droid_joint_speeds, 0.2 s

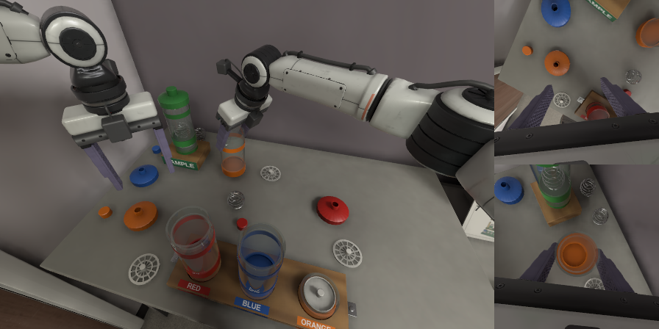R joints 90 3 -90 57 86 -65 9, 628 75 130, 29 30 -91, 72 -69 0, 74. L joints 126 47 -123 106 112 -79 80, 440 241 177, -1 0 -100, 50 -87 0, 96. Torso joints 390. Base. Head 3 45. Camera 151 5 511, 70 4 -71, 5 -100 0

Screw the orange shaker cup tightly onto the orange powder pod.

[0.18, 0.65, 0.06, 0.88, 0.26, -0.12, -0.27, 0.51, -0.02, -0.01, -0.01, 0.01, -0.02, 0.03, 0.01, 0.25, 0.012, 0.000, 0.000, 0.00, 0.00, 0.00]
